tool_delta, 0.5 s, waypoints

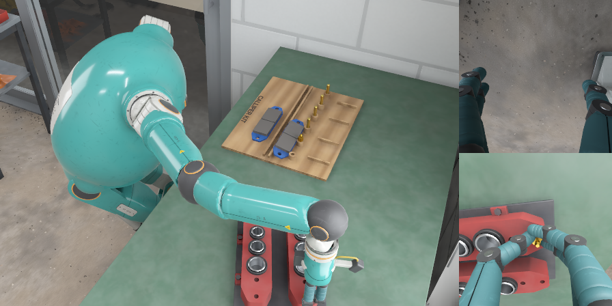R 166 893 540, 0 100 0, -11 0 -99, 0, tips 0 -9 145, 12 -2 142, -12 14 147. L -261 1595 1588, 0 100 0, 10 0 -100, 126, tips 0 75 145, 12 -74 147, -12 -74 147. Base. Camera 1812, 0 68 73, 100 0 0

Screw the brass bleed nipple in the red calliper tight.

R498501500500500513501t500518491i500495497m500479490 L500500500 B500500500
